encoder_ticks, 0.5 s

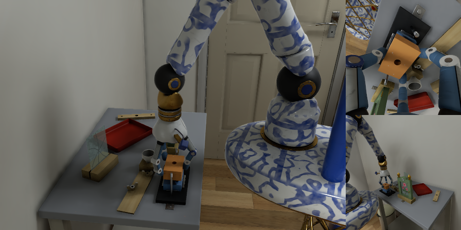R joints -29 22 10 128 -8 31 28, 343 215 74, 1 0 -100, 96 28 0, 63, tips 0 -42 147, 33 18 146, -34 18 147. Torso joints 525. Base. Camera 29 888 608, 37 -81 -46, -91 -41 0
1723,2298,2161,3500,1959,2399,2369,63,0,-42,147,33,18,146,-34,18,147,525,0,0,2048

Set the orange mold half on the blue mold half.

1724,2329,2157,3487,1955,2396,2363,48,0,-29,144,25,9,143,-26,9,144,525,0,0,2048
